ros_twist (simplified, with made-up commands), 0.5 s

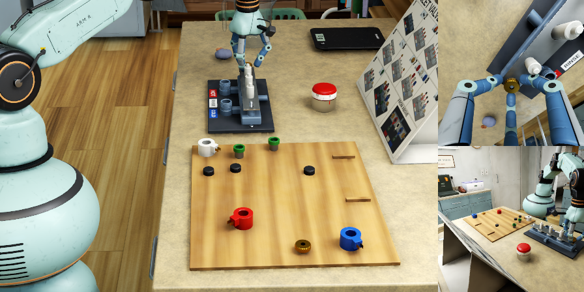R 472 -499 936, 1 0 -100, -14 99 0, 35, tips 0 -25 147, 22 13 147, -22 13 147. Base. Camera -1285 -414 1697, 87 0 -50, -1 -100 -2

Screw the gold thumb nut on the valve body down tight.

twist: {linear: {x: 0.001, y: 0.001, z: -0.002}, angular: {x: 0.00, y: 0.00, z: -0.18}}
gripper: {position: 0.011}
thumb: {thumb_x: 0.000, thumb_y: 0.011, thumb_z: -0.001}
index: {index_x: -0.009, index_y: -0.006, index_z: -0.001}
middle: {middle_x: 0.002, middle_y: -0.001, middle_z: -0.001}
cmd_vel: {linear: {x: 0.000, y: 0.000}, angular: {z: 0.000}}
